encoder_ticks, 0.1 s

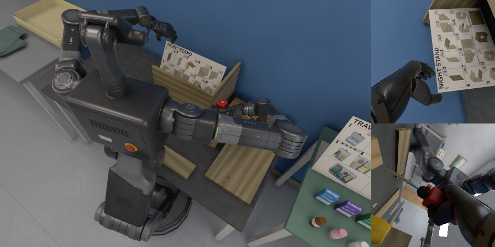R joints 66 82 -96 99 164 -89 155, 280 -264 261, 25 96 -13, -97 26 0, 2, tips 17 35 121, 20 58 123, 5 47 121, -12 50 119, -27 84 110. L joints 103 33 -106 81 91 -40 -33, 632 120 314, 46 22 -86, -29 95 9, 56, tips 14 -11 124, 21 -82 126, 4 -82 125, -13 -83 122, -27 -85 109. Torso joints 328. Base. Camera -353 -350 1050, 53 19 -83, 34 -94 0
2801,2975,953,3171,3915,1036,3806,2,17,35,121,20,58,123,5,47,121,-12,50,119,-27,84,110,3214,2420,839,2968,3080,1591,1671,56,14,-11,124,21,-82,126,4,-82,125,-13,-83,122,-27,-85,109,328,0,0,2048

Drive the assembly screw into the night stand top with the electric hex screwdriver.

2802,2980,953,3176,3913,1038,3808,0,19,73,101,20,34,112,5,41,118,-11,45,117,-27,83,110,3216,2421,838,2972,3077,1591,1675,56,15,-12,124,21,-83,126,4,-83,125,-13,-83,122,-27,-85,109,328,-15,4,2006
